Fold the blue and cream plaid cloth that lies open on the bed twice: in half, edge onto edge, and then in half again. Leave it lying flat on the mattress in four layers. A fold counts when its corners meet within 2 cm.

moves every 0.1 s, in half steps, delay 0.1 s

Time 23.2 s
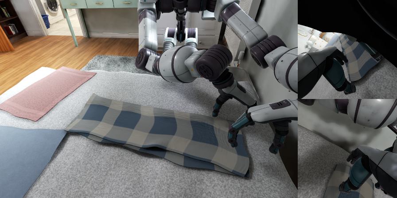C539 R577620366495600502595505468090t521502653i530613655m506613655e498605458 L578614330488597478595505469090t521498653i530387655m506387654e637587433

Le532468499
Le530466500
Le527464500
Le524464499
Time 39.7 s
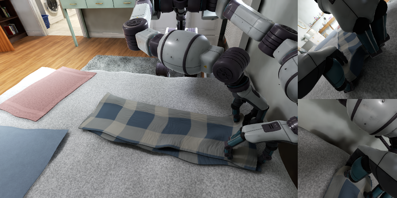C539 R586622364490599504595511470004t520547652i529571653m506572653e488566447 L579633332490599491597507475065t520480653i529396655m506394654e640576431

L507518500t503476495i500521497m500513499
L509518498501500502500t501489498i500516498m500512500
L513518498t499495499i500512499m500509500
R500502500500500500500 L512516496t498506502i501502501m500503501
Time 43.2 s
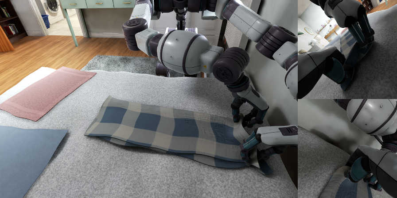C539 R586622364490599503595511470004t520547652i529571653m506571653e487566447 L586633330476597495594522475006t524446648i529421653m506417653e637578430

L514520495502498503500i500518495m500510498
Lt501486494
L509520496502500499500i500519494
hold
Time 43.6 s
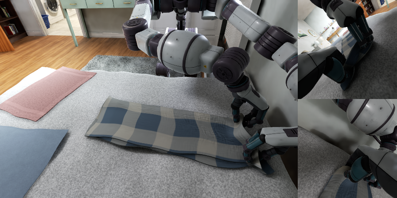C539 R586622364490599503595511470004t520547652i529571653m506572654e487566447 L587633330473596496593525475006t524445648i530421654m506418653e635578429

Lm500510498
hold
hold
L503510498500500497500t501485494m500510497
L506516498
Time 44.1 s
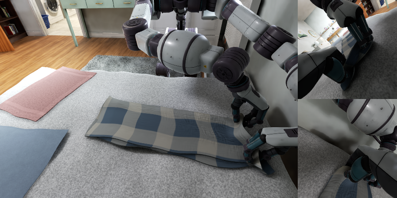C539 R586622364490599503595511470004t520547652i529571653m506572654e487566447 L587633330472596496593526475005t524446648i530421654m506419653e635577429

L508518497502498496500i499519494
L506514498
L505512496
L505512496
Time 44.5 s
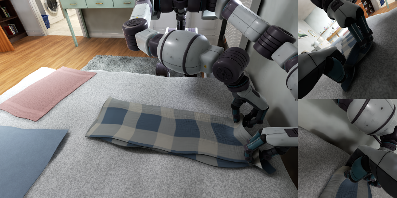C539 R586622364490599503595511470004t520547652i529571653m506572654e487566447 L587633330473596497593525475005t523445649i529421654m506420653e635577429

L503510498
Li500520493m501509497
L503508498t502484493
hold
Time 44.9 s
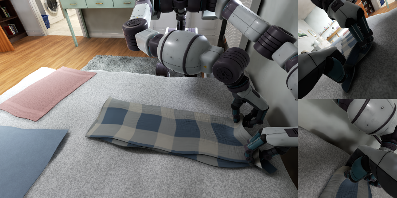C539 R586622364490599503595511470004t520547652i529571653m506572654e487566447 L587633330473596497594525475004t523445649i529421654m506420653e635577429

L504506499
hold
L503506498
hold
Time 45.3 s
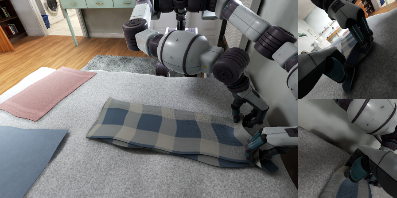C539 R586622364490599503595511470004t520547652i529571653m506572654e487566447 L587633330474596497594525475003t523445649i529422654m506421653e635577429

L502504499
hold
L503502498
L502500499
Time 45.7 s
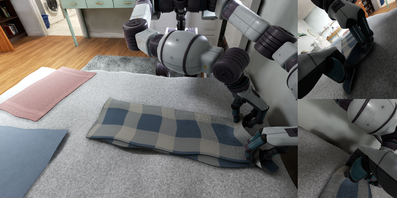C539 R586623364490599504595511470004t520547652i529571653m506572654e487566447 L587632330474596497594525475003t523445649i529422654m506421653e635577429

L502496499
L502492499
L502486499
L500482500t501487495i500518494m500507498
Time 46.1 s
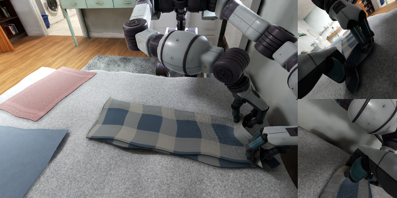C539 R586623364490599504595511470004t520547652i529571653m506572654e487566447 L588631329474597497594524475003t523445649i529422654m507422653e636576429

L500478500t500493498i500514496m500505499
L500480500t500499501i500509498m499503500
L500482500
L500488500i500509498
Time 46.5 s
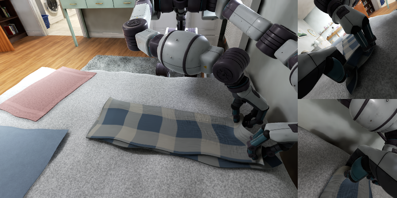C539 R586623364490599504595511470004t520547652i529571653m506572654e487566447 L587627330474597497594524475004t523447650i529423654m506422654e637575429

L500492500t500495499i500509498m500504499
hold
Lt500494498i500509497
Lt500493498m500504499
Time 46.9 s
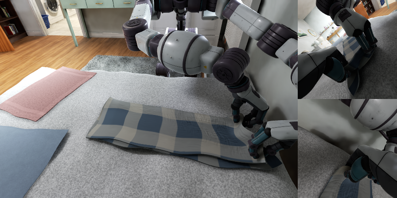C539 R586623364490599504595511470004t520547652i529571653m506572654e487566447 L587625330474597497594524476004t523448651i530425655m506423654e638575429

L500502500499500498500i500510497
L497504500493500488500
L496506501492500476500m501504498
L494508502492500469500t500491497i500511497m501505498
L494510502491500467500t501487496i500513496m501506498e518482501
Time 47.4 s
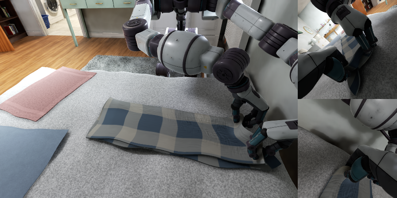C539 R586623364490599504595511470004t520547652i529571653m506572654e487566447 L587627330486599493596512475004t523449652i530425655m506424654e641574430

R500500500 L493512500491500467500t501484494i500514495m500507498
L494512502492500469500t501480492i499516494m500508497
L496508501493500480500t501481492
Lt501484494i499514495m500506498
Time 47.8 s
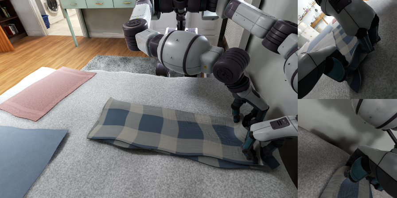C539 R586623364490599504595511470004t520547652i529571653m506572654e487566447 L587629330509599486596487474003t523449652i530426654m506426654e643571430

L502502499500498500500t500489496i500511497m500504499
Lt500490497i500510497m500503499
hold
Lt500489496m500504498
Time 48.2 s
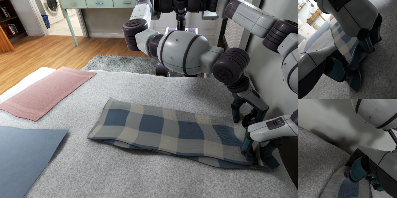C539 R586623364490599504595511470004t520547652i529571653m506572654e487566447 L587629329510598486596486475003t523450652i529426655m506426654e643571430

hold
L502504499
L502506499
L502508499
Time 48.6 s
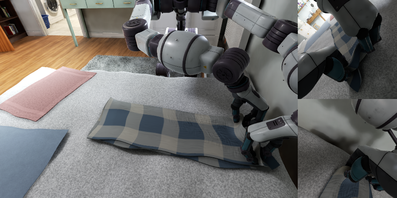C539 R586623364490599504595511470004t520547652i529571653m506572654e487566447 L587630329510598486596486475003t523450652i529426655m506426654e643571430

L502508499
L502508499t501487495i500512496
Rt505528489 L500504500t500490497i500510497
L496496501t500499498i500504498m500500499
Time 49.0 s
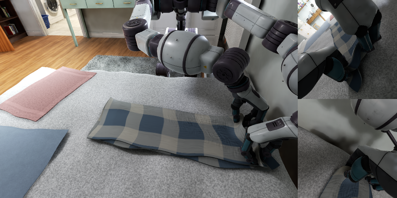C539 R586622364490599504595511470004t520547652i529571653m506572654e487566447 L587631329510598486596487475003t523450652i529426655m506426654e642572430

L494492502t499506500i500500499m500499500
Ri500482493m501490496 L491494504t499513501i500495500m500495501
L490496503t499509502i500498501m500499501
Rt505528488 L490496503t499509501i500495501m500496501
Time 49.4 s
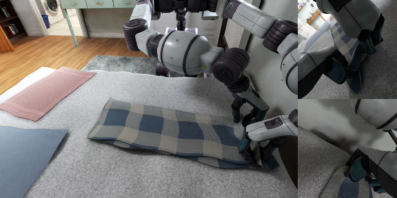C539 R586623364490599504595511470004t520547652i529571654m506572654e487566447 L585629330510598486596486475016t522460653i530424655m506423655e643571430

L490496503t500504500m500498500
L490498503t500505500i500494500m500494500
L490500503t500501500i500499500m500499500
L490500503t500503500i500497500m500497500
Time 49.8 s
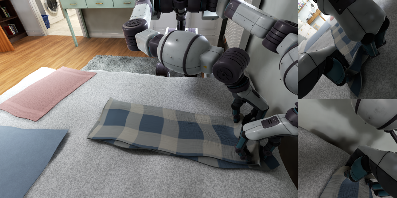C539 R586623364490599504595511470004t520547652i529571654m506572654e487566447 L583629331510598486596486476025t521465653i530419655m506419655e642571430

L490498503
L490498503t500505500i500495500m500495500
L490498503t500501500i500498500m500498500
L491500502t500504500i500496500m500496500
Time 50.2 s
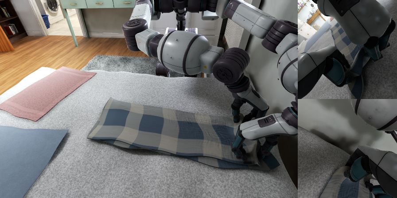C539 R586623364490599504595511470004t520547652i529571654m506572654e487566447 L581628331510598486596486476032t521468653i530416655m506416655e642572430

L491500502t500502500i500499500m500499500
L490498503t500505500i500495500m500495500
L490498503t500502500i500499500m500499500
L490498503t500504500i500496500m500496500
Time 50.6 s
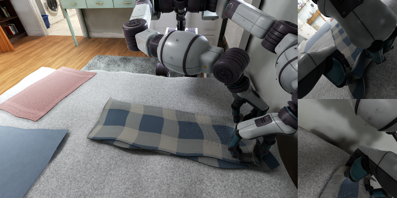C539 R586623364490599504595511470004t520547652i529571654m506572654e487566447 L579628332510598486596486476039t521472653i530412655m506412655e641572430

L492500503t500506500i500494500m500494500
L496500501t500510500i500490500m500490500
Lt501511500i500489500m500489500
Lt501512500i500489500m500489500
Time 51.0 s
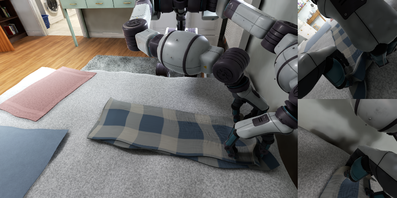C539 R586623364490599504595511470004t520547652i529571654m506572654e487566447 L578628332510598486596486476057t521480653i530403655m506403655e641572430

Lt500512500i500489500m500489500
Lt500512500i500489500m500489500
Lt500510500i500490500m500490500
hold
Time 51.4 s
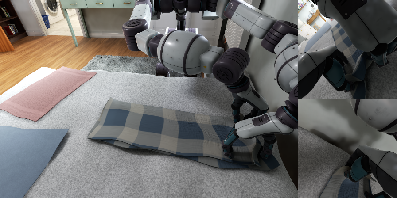C539 R586623364490599504595511470004t520547652i529571654m506572654e487566447 L578628332510598486596486476084t521494653i530390655m506390655e641572430

hold
L510492497502502499500
L522482493
L537480490
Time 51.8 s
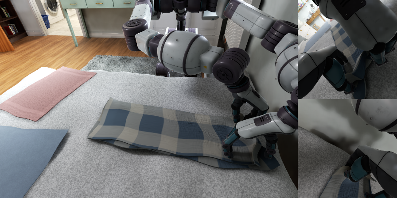C539 R586623364490599504595511470004t520547652i529571654m506572654e487566447 L580626331511598486596486475090t521497653i530387655m505387655e641571430

L547486490
L552494489
L552498489
L546504488
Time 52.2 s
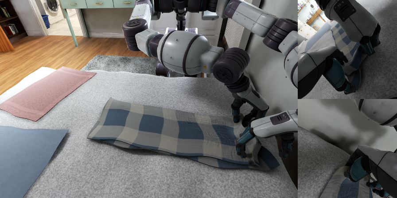C539 R586623364490599504595511470004t520547652i529571654m506572654e487566447 L590624329510599486596486474090t521497653i530387655m505387655e643569430

L536508491
L522512496
L513512498e502496499
L506508498
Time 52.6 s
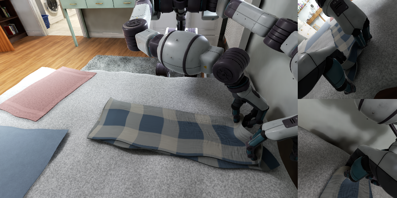C539 R586623364490599504595511470004t520547652i529571654m506572654e487566447 L596627328510599487596486475090t521497653i530387655m505387655e643569430

hold
hold
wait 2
L498504501
L496510501
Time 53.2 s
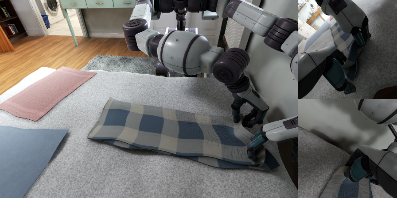C539 R586623364490599504595511470004t520547652i529571654m506572654e487566447 L596627328511598486596486475090t521497653i530387655m505387655e643569430

L494514499
L497512500
L500508500
L502506499
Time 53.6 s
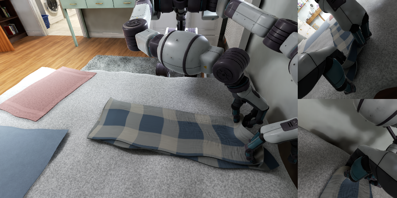C539 R586623364490599504595511470004t520547652i529571654m506572654e487566447 L595629328511599486596486475090t521497653i530387655m505387655e643570430

L500508500i500500499
hold
L497506500
L493506500
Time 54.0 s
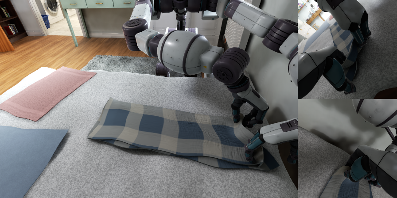C539 R586623364490599504595511470004t520547652i529571654m506572654e487566447 L595630328510599486596487475090t521497653i529387654m505387655e643571430

L485506503m500500499
L479506505
L475508506i501499500
L472508506i501498500m501499500
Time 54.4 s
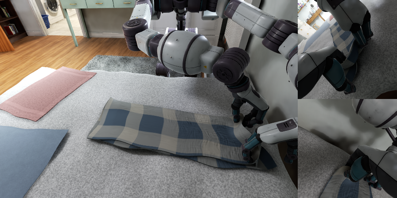C539 R586622364490599504595511470004t520547652i529571654m506572654e487566447 L592630329510599486596487475089t521497653i529389654m505388654e642572430

L469508505
L468510506500500497500i501496501m501498501
L466510508i500495501
L469512508i500493500
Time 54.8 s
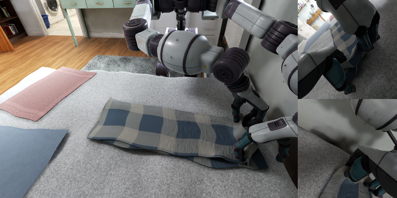C539 R586622364490599504595511470004t520547652i529571654m506572654e487566447 L586630330510599487596487475088t521497653i530391655m506387654e641572430

L472512506m500499500
L476512505i501492499
L482512503i501492499m499500500
Rm500490496 Li501491499
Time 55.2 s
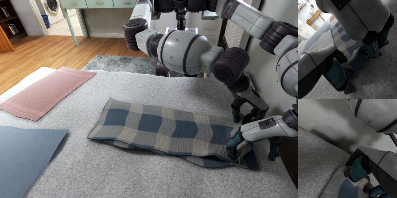C539 R586622364490599504595511470004t520547652i529571654m506572654e487566447 L581630331510599487596487475089t521497653i530390655m506386655e640573430

hold
Li500492499m500501500
Li500492499
hold
L499502498500500500500
L500500500499500498500i501492499m500502500
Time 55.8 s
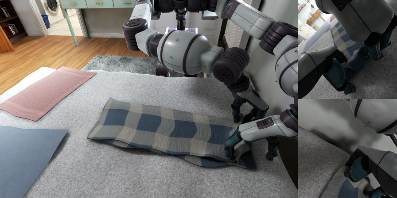C539 R586622364490599504595511470004t520547652i528571654m506571654e487566447 L581630331510599487596487474091t521497653i530387655m506386655e640573430

L500500500498498494500i501494499
L500492503499498498500i501497500
L498482501501500504500
L496478501504500512500i500501500
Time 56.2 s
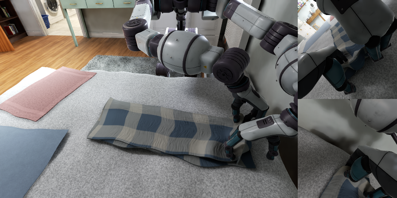C539 R586622364490599504595511470004t520547652i528571654m506572654e487566447 L581629332510599487596487475093t521497653i531381654m506387655e641573430

L490476503505500516500i499505500m500499500
L489482505505500516500i499506500
L491488504505500516500
L494496502503500515500
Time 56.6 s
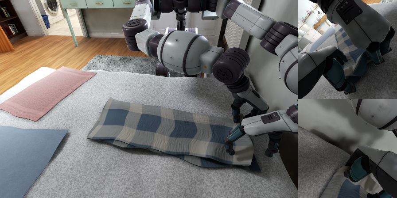C539 R586622364490599504595511470004t520547652i528571654m506572654e487566447 L578624332498599490597499475091t521497653i530386654m506387655e641574430

hold
L500500500
hold
hold
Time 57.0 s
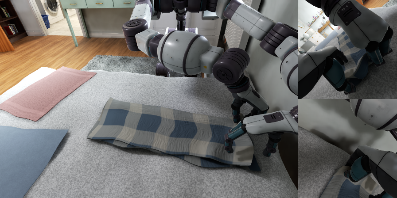C539 R586623364490599504595511470004t520547652i528571654m506572654e487566447 L578624333493599491597504475091t521497653i530387654m506387655e641575431

L505500504504500505500
L514500509507500512500
L521506515507502517500
L520512517509502518500
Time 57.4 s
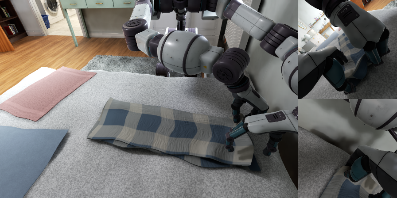C539 R586623364490599504595511470004t520547652i528571654m506572654e487566447 L579623334488599494596510475091t521497653i530387654m506386655e643577432

L516514515509500516500
L514514512506500515500
L509510508503500510500
hold
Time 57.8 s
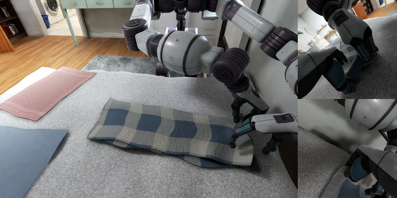C539 R586623364490599504595511470004t520547652i528571654m506572654e487566447 L582626337476597499594523475091t521497653i530387654m506386655e646581434

hold
hold
hold
hold
L497502500
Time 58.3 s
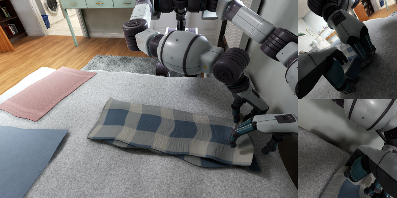C539 R586623364490599504595511470004t520547652i528571654m506572654e487566447 L582626337475597499594524475091t521497653i530387654m506386655e646581434

hold
hold
hold
L495492489501500502500
